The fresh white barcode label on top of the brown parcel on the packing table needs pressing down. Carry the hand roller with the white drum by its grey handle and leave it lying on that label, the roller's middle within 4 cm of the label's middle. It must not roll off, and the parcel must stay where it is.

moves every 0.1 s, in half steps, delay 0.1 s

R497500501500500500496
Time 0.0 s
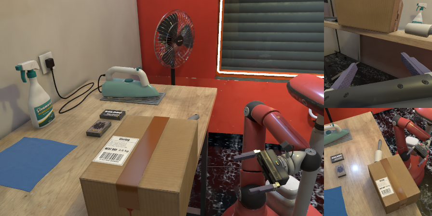C526 R551642417402507483481467592110e593636513

R493498502493500496500
R484494503484500490496
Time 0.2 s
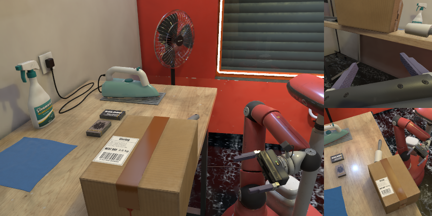C526 R551642417402507483481467593106e593636513

R473488506472500484500
R461484508459500478496
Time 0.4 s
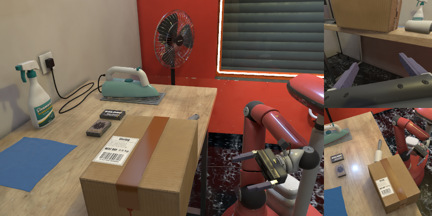C526 R549641418402510482480475595102e593637514

R455482508450502473500
R452478511445504469495
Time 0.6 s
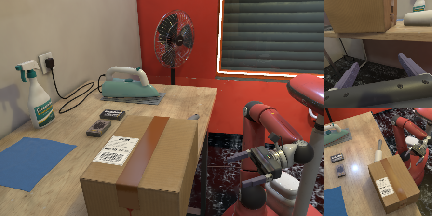C526 R545639419403516480479494598098e593638516

R455476514444506466500e492510518
R458474518442508466496e490508516
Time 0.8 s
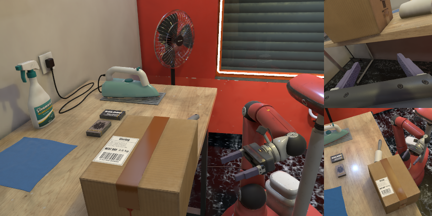C526 R540637420405523478481518597093e593639518

R464472520442510464500e494506513
R470470521445512463496e497504509
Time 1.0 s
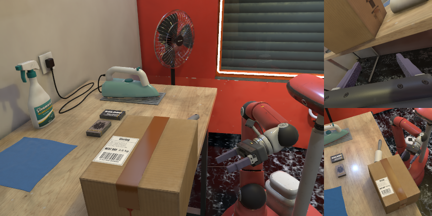C526 R535634422408530475488541591089e591640520

R477470526447516463500e497504508
R484468528448518461496
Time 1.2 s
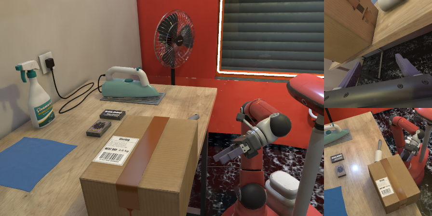C526 R532631424412538472500559580085e591640521

R489466532448518461500
R492466535449520462496
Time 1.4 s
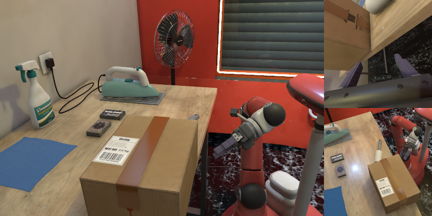C526 R531627427416545470515573566081e591641522

R497466539452524461500
R501466542453526459496
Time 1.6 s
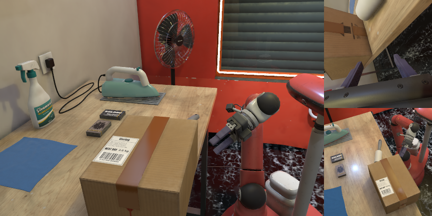C526 R531623431420551467531581550077e592641522

R502468549453528459500e504502501
R503468554453530459495
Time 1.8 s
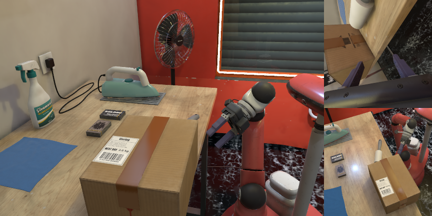C526 R531620436425557465548582530073e593641522

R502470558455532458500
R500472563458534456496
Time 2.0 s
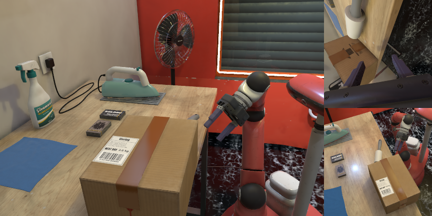C526 R532616442431562463563577509068e593641522

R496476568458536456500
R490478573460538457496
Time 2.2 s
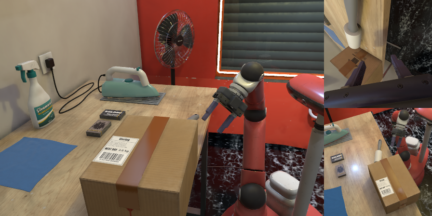C526 R532613450436567461575565488064e595641521

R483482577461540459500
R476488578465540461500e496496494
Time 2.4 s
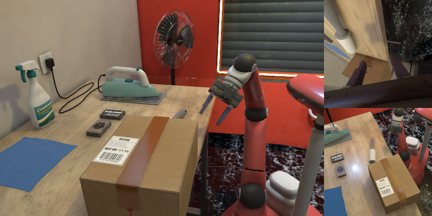C526 R530611458442570459581549468060e596641521

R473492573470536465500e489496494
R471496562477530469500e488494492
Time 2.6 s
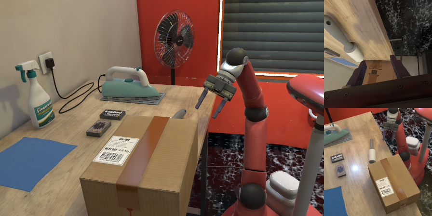C526 R528610467446573458581531450060e596640520

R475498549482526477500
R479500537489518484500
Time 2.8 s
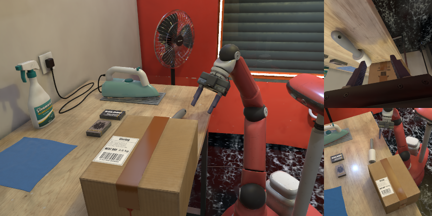C526 R525609473450575457578518440060e595640519

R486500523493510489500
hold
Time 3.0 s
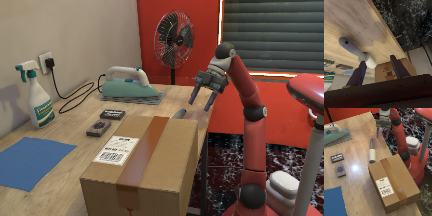C526 R523609477451576457575511435060e594639519

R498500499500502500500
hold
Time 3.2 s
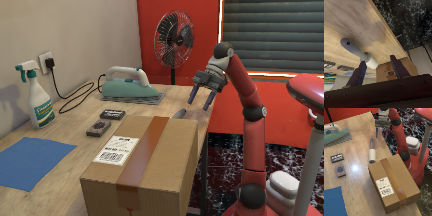C526 R523609477452576457574510434060e593639518

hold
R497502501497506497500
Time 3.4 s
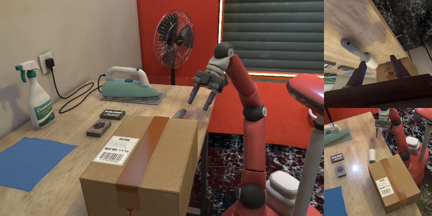C526 R523609477451576457574510433060e593639518

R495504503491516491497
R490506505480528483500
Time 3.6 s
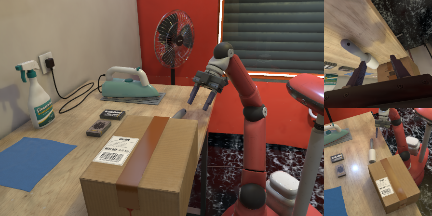C526 R523610478451576457572507431060e594639518

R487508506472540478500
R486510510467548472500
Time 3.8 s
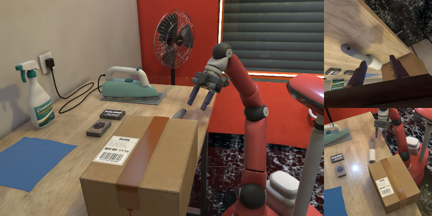C526 R521610478452576457563496422057e595639517

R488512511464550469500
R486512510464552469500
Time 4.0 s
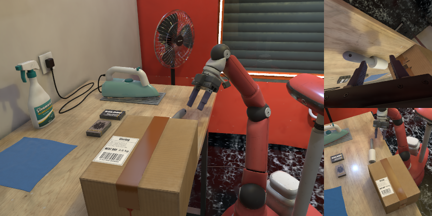C526 R520612479452576456546479414057e597638516

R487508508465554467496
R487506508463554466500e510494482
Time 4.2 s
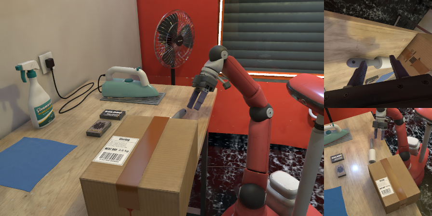C526 R519613481452575455524462411057e599638515

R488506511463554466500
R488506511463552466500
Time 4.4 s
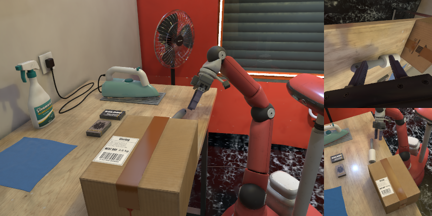C526 R517614482452575454501448415053e600637512

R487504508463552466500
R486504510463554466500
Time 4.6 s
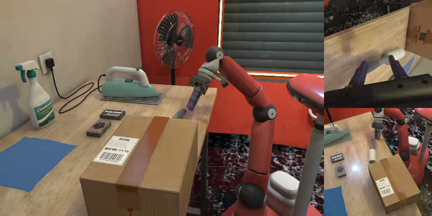C526 R516614483452574453477438425053e601636510

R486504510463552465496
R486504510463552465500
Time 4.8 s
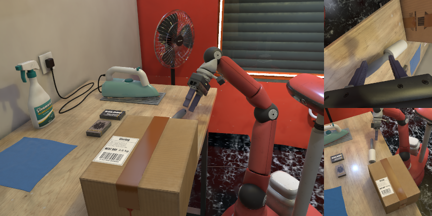C526 R515615484452574452455433442053e602635507

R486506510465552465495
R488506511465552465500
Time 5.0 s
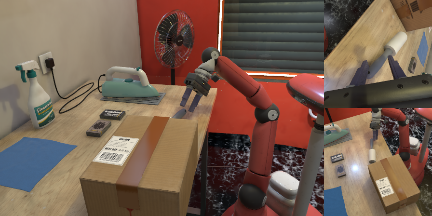C526 R513615485453573451436433462048e601634504

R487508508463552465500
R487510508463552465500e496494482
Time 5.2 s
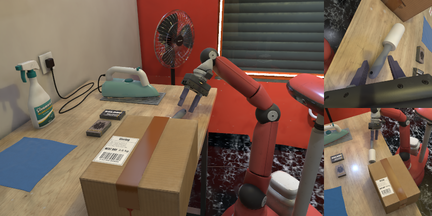C526 R512616486453573451422439485048e601633501

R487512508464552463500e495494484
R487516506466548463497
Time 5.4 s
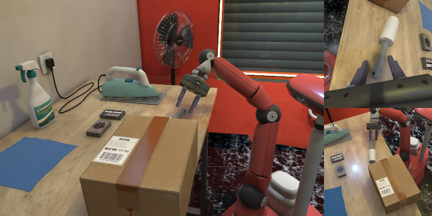C526 R511617487453572450414450509048e601632498

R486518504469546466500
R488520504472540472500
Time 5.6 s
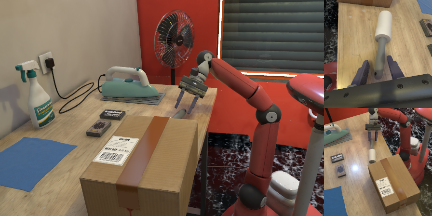C526 R509619488454572449411465530045e600631496

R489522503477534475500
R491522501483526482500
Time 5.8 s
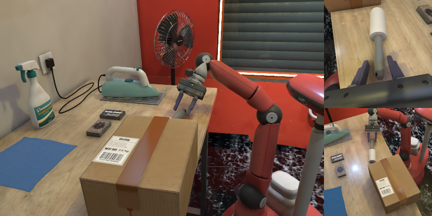C526 R508621489454572448414478546045e600631494

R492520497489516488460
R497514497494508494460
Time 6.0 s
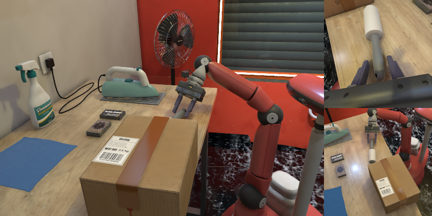C526 R507624489454572448417486555038e601631493

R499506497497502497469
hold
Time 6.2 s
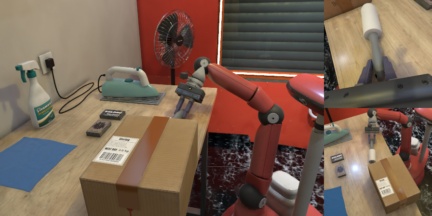C526 R507625488454571448418489557025e601631493

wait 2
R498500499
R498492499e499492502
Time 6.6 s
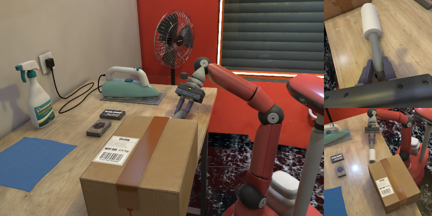C526 R507625488454571447418489557025e601631493

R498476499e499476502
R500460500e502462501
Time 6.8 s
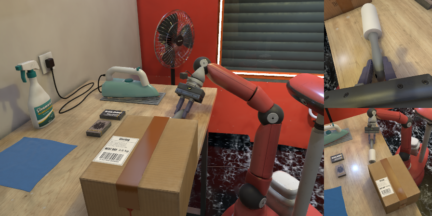C526 R507624488454572447418489556025e601630493

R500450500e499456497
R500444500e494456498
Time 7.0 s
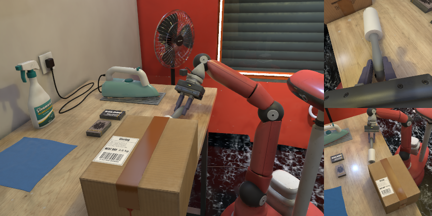C526 R507620488454572448418489556025e601626493

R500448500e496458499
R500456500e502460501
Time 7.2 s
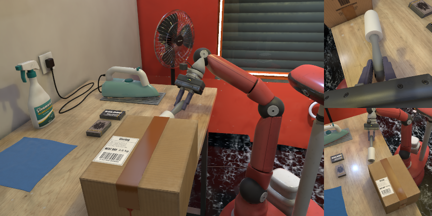C526 R507614488454572448418489556024e600621493

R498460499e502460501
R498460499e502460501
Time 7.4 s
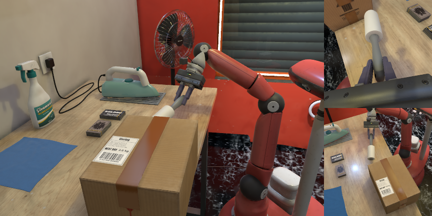C526 R507610488454572448418489556024e600616493

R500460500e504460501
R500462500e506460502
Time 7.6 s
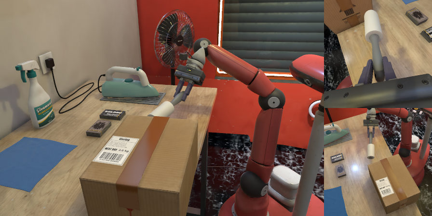C526 R507605488454572447418489556024e600612493

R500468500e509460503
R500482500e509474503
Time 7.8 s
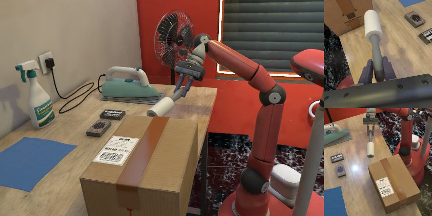C526 R507600488454572448418489556024e600607493

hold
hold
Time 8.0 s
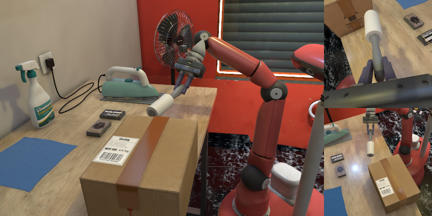C526 R507598488454572448418489556024e601604493

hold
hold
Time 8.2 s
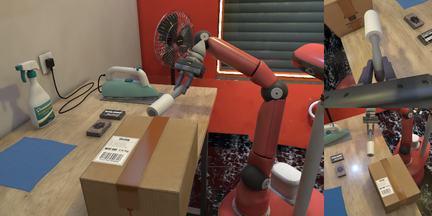C526 R507598488454572447418489556024e601604493

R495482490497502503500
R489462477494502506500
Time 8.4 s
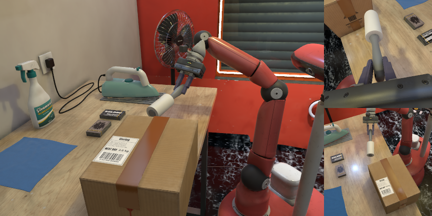C526 R507598488454572448418489556024e601604493

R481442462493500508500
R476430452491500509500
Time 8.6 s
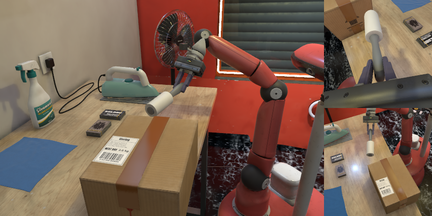C526 R506594486452570447419489557024e600604492

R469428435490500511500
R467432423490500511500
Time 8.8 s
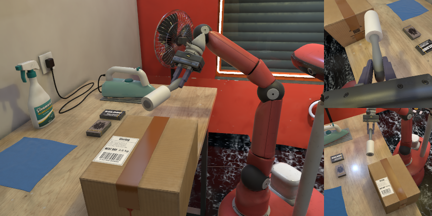C526 R503587481450567445419488558024e595603490

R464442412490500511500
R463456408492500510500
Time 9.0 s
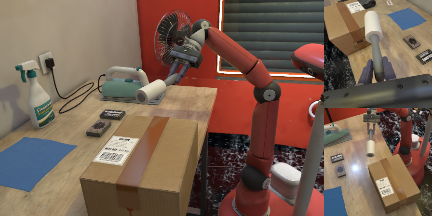C526 R499580473448563442420486558024e591602487

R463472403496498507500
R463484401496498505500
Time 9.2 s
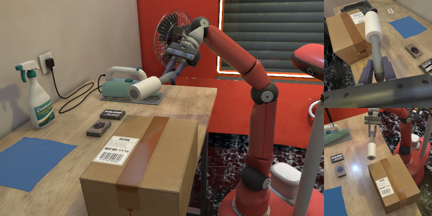C526 R495575462445559441420485559024e587601484

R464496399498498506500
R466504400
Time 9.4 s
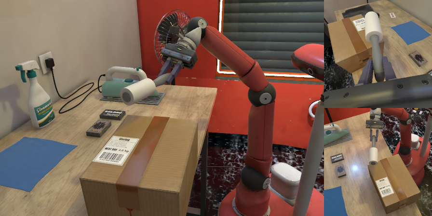C526 R491573451445558440420484558024e584601481

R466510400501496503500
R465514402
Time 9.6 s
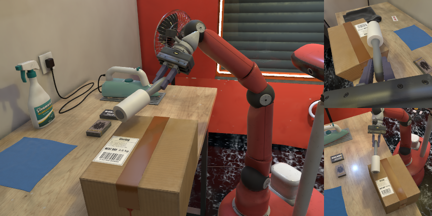C526 R487574440444557440420483558021e582601478

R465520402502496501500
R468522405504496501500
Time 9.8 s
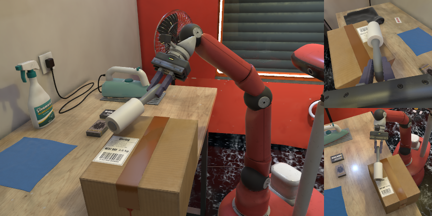C526 R483575429445558440419482556021e578601474

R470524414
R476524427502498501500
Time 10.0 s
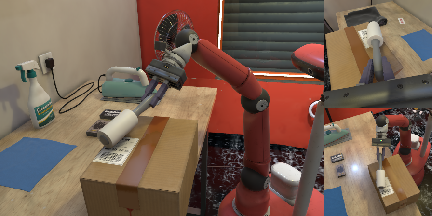C526 R479578418446559440419481555021e574602469

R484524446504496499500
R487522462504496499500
